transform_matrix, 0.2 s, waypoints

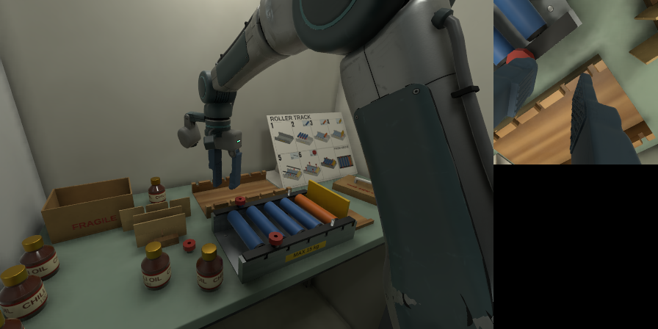R 584 5 118, 0 0 -100, 82 57 0, 38. Base. Camera 60 212 377, 82 -46 -34, -48 -88 3
matrix: -0.572 0.820 -0.001 0.584 0.820 0.572 -0.003 0.005 -0.002 -0.002 -1.000 0.118; gripper: 0.038
base: 0.000 0.000 0.000

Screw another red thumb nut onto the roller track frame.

matrix: -0.875 0.483 0.008 0.597 0.483 0.875 -0.001 0.021 -0.008 0.003 -1.000 0.116
